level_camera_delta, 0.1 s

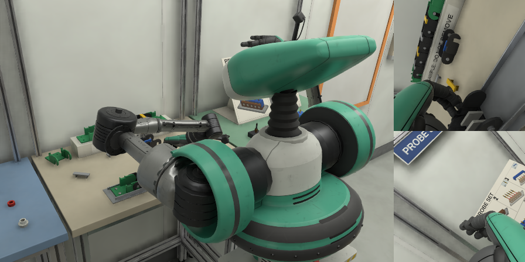R 185 265 1191, -92 9 39, 39 5 92, 96, tips 15 -12 123, 21 106 124, 4 106 125, -13 107 122, -28 104 102. L -69 646 1002, -43 86 -29, 57 1 -82, 48, tips 14 -15 124, 24 -78 125, 6 -78 125, -10 -43 56, -22 -41 51. Base. Camera 1562, 2 45 89, 100 -4 0

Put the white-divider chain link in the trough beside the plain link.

R500500500 L499497499500500500485t503471493i498515497m500515497r500500500l501501501 B500500500
